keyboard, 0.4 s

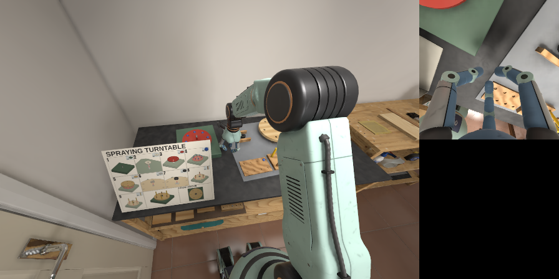R 109 604 479, 0 100 1, 98 0 21, 24, tips 0 -21 146, 17 10 147, -17 10 146. Base. Camera 692, 0 74 67, 100 0 0

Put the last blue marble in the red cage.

> d95 f1 s16
